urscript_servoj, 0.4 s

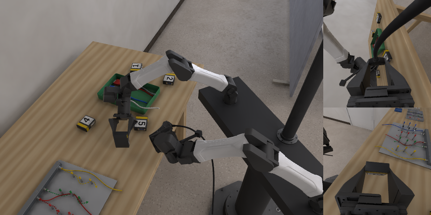R joints -14 58 57 49 36 112, 630 -275 123, 35 74 -57, 89 -45 -4, 60. L joints 39 58 63 -2 40 79, 434 -212 144, -5 -95 -31, -18 31 -93, 39. Camera 724 499 1096, -24 -64 -73, -92 39 -4
servoj([-0.2427, 1.0082, 0.9875, 0.8639, 0.6326, 1.9611]) # right
rq_move(52) # right
servoj([0.6879, 1.0202, 1.0909, -0.0392, 0.7012, 1.3753]) # left
rq_move(122) # left

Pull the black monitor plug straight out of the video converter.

servoj([-0.2104, 0.9759, 1.0191, 0.8745, 0.7483, 1.9181]) # right
rq_move(86) # right
servoj([0.6501, 1.0159, 1.0993, -0.0108, 0.7072, 1.3978]) # left
rq_move(156) # left
